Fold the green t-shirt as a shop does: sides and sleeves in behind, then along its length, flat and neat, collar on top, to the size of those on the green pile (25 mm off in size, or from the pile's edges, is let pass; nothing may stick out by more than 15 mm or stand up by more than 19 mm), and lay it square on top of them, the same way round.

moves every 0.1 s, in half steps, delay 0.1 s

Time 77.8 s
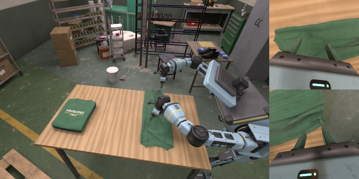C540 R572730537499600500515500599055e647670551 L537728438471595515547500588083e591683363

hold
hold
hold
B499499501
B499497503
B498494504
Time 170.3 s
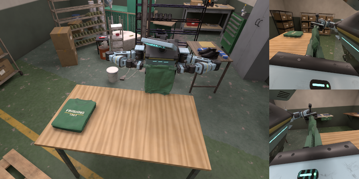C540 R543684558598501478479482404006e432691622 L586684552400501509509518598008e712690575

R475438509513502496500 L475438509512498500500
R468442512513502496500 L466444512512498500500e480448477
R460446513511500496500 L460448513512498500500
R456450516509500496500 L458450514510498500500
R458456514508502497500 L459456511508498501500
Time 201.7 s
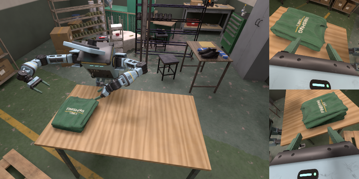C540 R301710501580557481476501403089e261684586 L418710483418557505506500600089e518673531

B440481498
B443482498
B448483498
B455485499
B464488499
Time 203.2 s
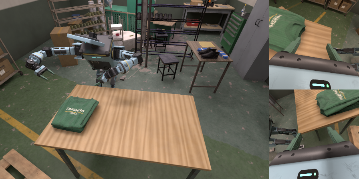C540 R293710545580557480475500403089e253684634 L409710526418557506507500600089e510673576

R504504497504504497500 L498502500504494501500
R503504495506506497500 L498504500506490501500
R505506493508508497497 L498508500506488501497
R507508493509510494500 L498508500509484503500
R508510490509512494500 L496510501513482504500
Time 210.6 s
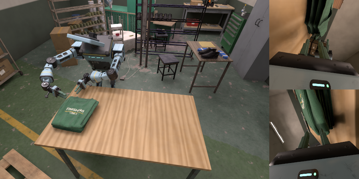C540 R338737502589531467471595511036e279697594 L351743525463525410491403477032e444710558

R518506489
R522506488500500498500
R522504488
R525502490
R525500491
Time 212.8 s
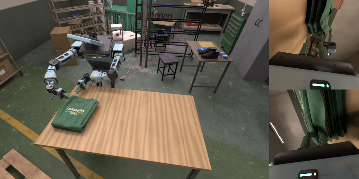C540 R352738496589531467471595511027e288698587 L352744525463525410491403477032e444709558

hold
R502500500500500500497
R500500500
R500500500500500500497
hold
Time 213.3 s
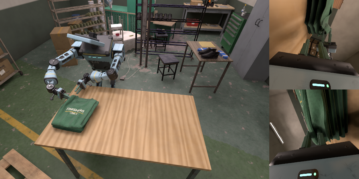C540 R352737496589531467471595511018e288698587 L352743525463525411491403477032e444709558

R500500500500500500497
hold
R500500500500500500497
hold
R498500500500498500497
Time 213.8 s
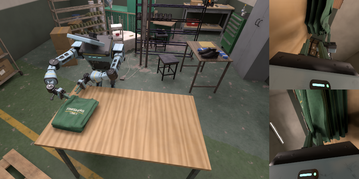C540 R352737496589531467471595511012e288698587 L352743525463525410491403477032e444709558

R496498503
R498498502500500500497
hold
R500500500500500500497
hold
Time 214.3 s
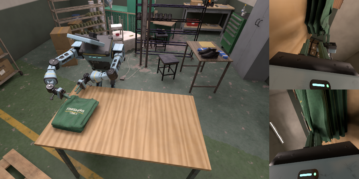C540 R352737496589531467471595511004e288698587 L352743525463525410491403477032e444709558

hold
R500496498502500498505
R500492498505502495500
R502488498507504495500
R502484498509504492500
R502482498508504490500
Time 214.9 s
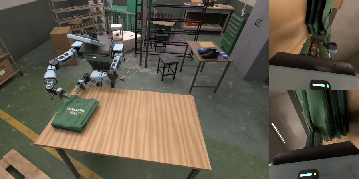C540 R352736496590530467473595514004e288698587 L352744525463525410491403477032e444709558

R501482496509504492500
R501486496507502493500
R500490498505502495500
R500494500
R500496500
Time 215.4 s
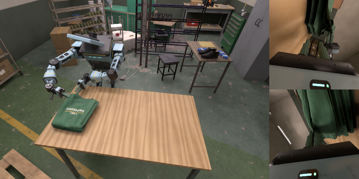C540 R352732495591526466480596522004e288697587 L352744525463525410491403477032e444709558

hold
hold
hold
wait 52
R500496500502500498500
R500490498505500495500
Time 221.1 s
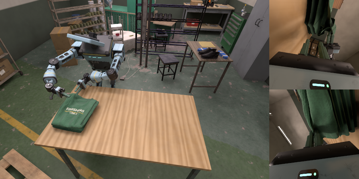C540 R352731495590526466481596522004e288697587 L352743525463525410491403477032e444709558

R498484498507502493500
R497480496506502491500
R495480497508502490500
R497480496508502490500
R497478496508504490500
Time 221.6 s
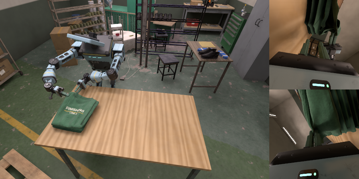C540 R351727494592521467488595529004e288696587 L352743525463525410491403477032e444709558

R497480496508502490500
R498484498506502491500
R498490498505502493500
R498494498
hold
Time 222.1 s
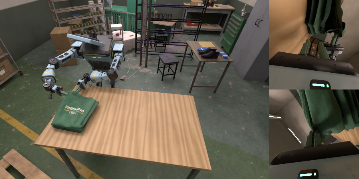C540 R351722493592517466496594535004e288696587 L352743525463525411491403477032e444709558

hold
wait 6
L500498500497500496500
L502498498497500492503
L504496497496502489500
L506494499493504485500
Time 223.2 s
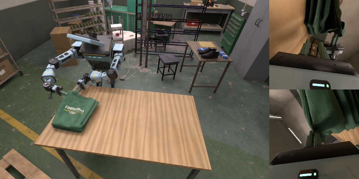C540 R351722493592517466496594535004e288696587 L352743525463524410488403479035e444709558

L508492499491506481500
L508490499490506477503
L508490497489506473500
L508488497489508472500e497466496
L508490497487508472500e497464496
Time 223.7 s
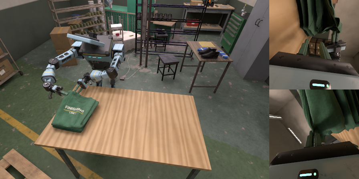C540 R351722493592517466496594535004e288696587 L354741525464524410469406488038e444703557

L505490495487508474503e496468499
L505490495487506472500e494470499
L505488495487506472500e492466499
L505492495487506472500
L505490493487506472503
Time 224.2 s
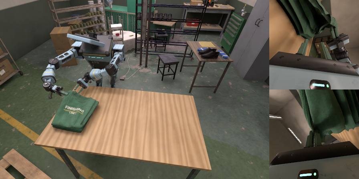C540 R351723493592517466496594535004e288696587 L355738523464522410444417502041e443694556

L503490491487506472500
L503490491487504472500
L503492491485504472500
L501492492485506472500
L500492490487504472500
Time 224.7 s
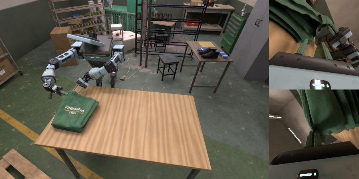C540 R351722493592517466496594535004e288696587 L356735521465519408424436516044e441687557

L502490489487504472503e487470506
L500492490487504472500e485474507
L500492488485502472500e481478505
L500492488485502472500e479476510
L498490486487502472500
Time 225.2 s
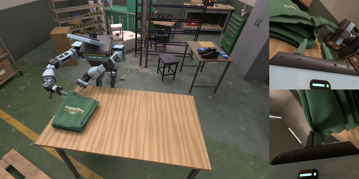C540 R351722493592517466496594535004e288696587 L356733518466516407411462525047e437680559

L497492484487502472500
L497492482487502472500e491494504
L497494474485498472500e496512499
L494496465486496476500e493524497
Re500500500 L487498450491496483500e497530496
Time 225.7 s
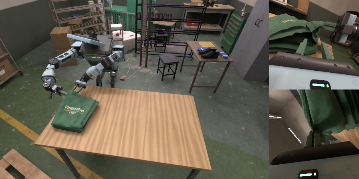C540 R351722493592517466496594534004e288696587 L355731513470512405405491529047e433677560

L485498440497498492500
L486500444
L488500455e500520498
L490500467500500500500e504522497
L494500477e504520497
